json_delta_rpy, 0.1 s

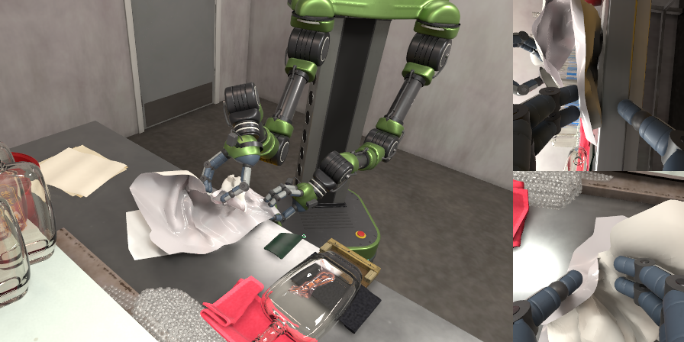R 648 -546 882, 49 -53 -69, -60 -78 18, 30, tips 0 -24 145, 12 23 147, -12 23 147. L 570 -396 763, 42 -91 -1, 0 1 -100, 36, tips 0 28 146, 12 -25 146, -12 -25 147. Camera 1350 -570 1403, -83 13 -55, 11 99 7

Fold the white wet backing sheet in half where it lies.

{"left": {"position": {"x": -1.7, "y": 4.7, "z": 3.1}, "grip": 0.27}}
